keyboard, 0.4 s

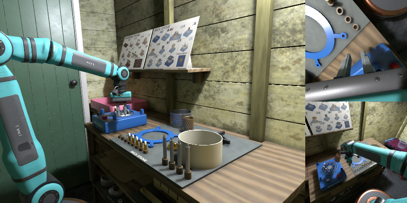R -181 262 1075, 0 100 1, -100 0 -6, 26. Camera 391, -1 18 98, 100 4 0

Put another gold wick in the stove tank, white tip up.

> d30 f21 s83 q7
